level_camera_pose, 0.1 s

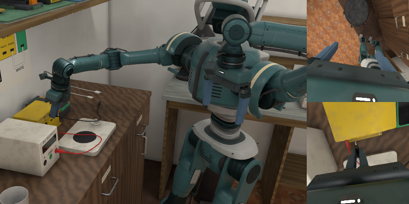R -362 611 1134, -25 97 7, 24 0 97, 10. L 199 363 743, 0 100 0, -55 0 84, 110. Base. Camera 713, 2 43 90, 100 -6 0
R409653534475597507524500597010 L550591436500600500445500584110 B500500500

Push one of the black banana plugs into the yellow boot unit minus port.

R410659533475597507524500597000
